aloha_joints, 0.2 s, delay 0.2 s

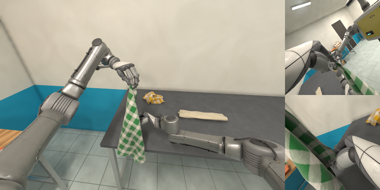R joints 59 35 -80 85 -14 4 157, 647 122 919, -27 89 -38, 96 29 0, 0, tips 18 48 132, 24 60 135, 6 59 134, -11 57 132. L joints 74 34 -16 60 130 -110 -57, 645 111 1171, -31 -49 -82, 44 69 -58, 0, tips 19 -52 133, 26 -61 137, 6 -56 136, -12 -52 131. Torso joints 690. Base. Head 6 30. Camera 147 10 1413, 86 9 -50, 10 -99 0
[1.287, 0.590, -0.276, 1.054, 2.272, -1.925, -0.993, 0.00, 0.019, -0.052, 0.133, 0.026, -0.061, 0.137, 0.006, -0.056, 0.136, -0.012, -0.052, 0.131, 1.033, 0.611, -1.388, 1.477, -0.245, 0.070, 2.749, 0.00, 0.018, 0.048, 0.132, 0.024, 0.060, 0.135, 0.006, 0.059, 0.134, -0.011, 0.057, 0.132, 0.690, 0.000, 0.000, 0.000, 0.105, 0.524]

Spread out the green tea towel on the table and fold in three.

[1.280, 0.598, -0.274, 1.070, 2.270, -1.908, -0.982, 0.00, 0.019, -0.060, 0.130, 0.023, -0.049, 0.133, 0.006, -0.052, 0.134, -0.012, -0.052, 0.131, 1.048, 0.624, -1.403, 1.491, -0.244, 0.057, 2.756, 0.00, 0.020, 0.068, 0.122, 0.022, 0.045, 0.129, 0.006, 0.053, 0.131, -0.011, 0.056, 0.132, 0.690, 0.000, 0.000, 0.000, 0.104, 0.525]
